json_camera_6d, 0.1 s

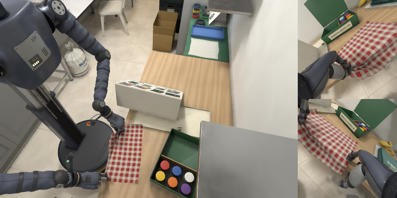R -274 422 905, 3 50 87, 100 -4 -1, 75, tips 15 2 124, 24 92 125, 6 92 125, -10 40 66, -22 39 59. L -189 205 1065, 0 68 74, -93 -27 25, 0, tips 12 -39 125, 26 -46 124, 7 -52 126, -10 -43 56, -22 -42 51. Base. Camera 1002, 0 -59 -81
{"right": {"position": [-0.274, 0.422, 0.905], "rotation": [-0.033, -0.866, 0.499, 0.999, -0.044, -0.010], "gripper": 0.075, "thumb": [0.015, 0.002, 0.124], "index": [0.024, 0.092, 0.125], "middle": [0.006, 0.092, 0.125], "ring": [-0.010, 0.040, 0.066], "little": [-0.022, 0.039, 0.059]}, "left": {"position": [-0.189, 0.205, 1.065], "rotation": [-0.366, 0.686, -0.629, -0.931, -0.271, 0.245], "gripper": 0.000, "thumb": [0.012, -0.039, 0.125], "index": [0.026, -0.046, 0.124], "middle": [0.007, -0.052, 0.126], "ring": [-0.010, -0.043, 0.056], "little": [-0.022, -0.042, 0.051]}, "base": [0.000, 0.000, 0.000]}

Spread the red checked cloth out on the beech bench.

{"right": {"position": [-0.274, 0.422, 0.905], "rotation": [-0.033, -0.866, 0.499, 0.999, -0.044, -0.009], "gripper": 0.075, "thumb": [0.015, 0.002, 0.124], "index": [0.024, 0.092, 0.125], "middle": [0.006, 0.092, 0.125], "ring": [-0.010, 0.041, 0.065], "little": [-0.022, 0.039, 0.059]}, "left": {"position": [-0.189, 0.205, 1.065], "rotation": [-0.366, 0.686, -0.629, -0.931, -0.271, 0.245], "gripper": 0.000, "thumb": [0.018, -0.072, 0.110], "index": [0.019, -0.034, 0.119], "middle": [0.005, -0.036, 0.117], "ring": [-0.010, -0.043, 0.056], "little": [-0.021, -0.041, 0.051]}, "base": [0.000, 0.000, 0.000]}
